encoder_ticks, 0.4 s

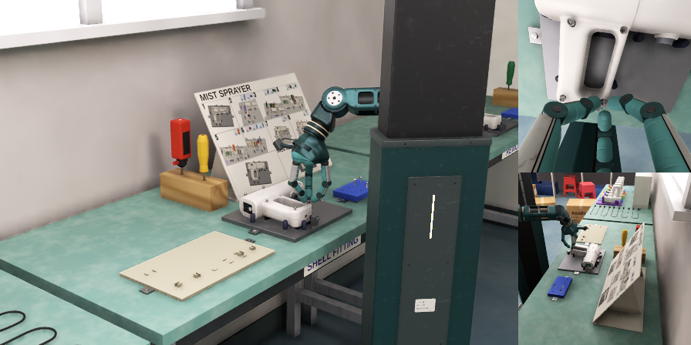R joints -73 -22 108 30 -57 130, 99 221 81, 0 0 -100, 40 -92 0, 12, tips 0 -15 152, 13 7 152, -12 7 152. Torso joints 820. Base. Camera -1553 505 674, 95 -9 -30, -10 -100 0
1215,1796,3278,2386,1400,3524,12,0,-15,152,13,7,152,-12,7,152,820,0,0,2048

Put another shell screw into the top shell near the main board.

1398,1775,3328,2449,1277,3368,13,0,-15,153,12,7,152,-13,8,152,820,0,0,2048
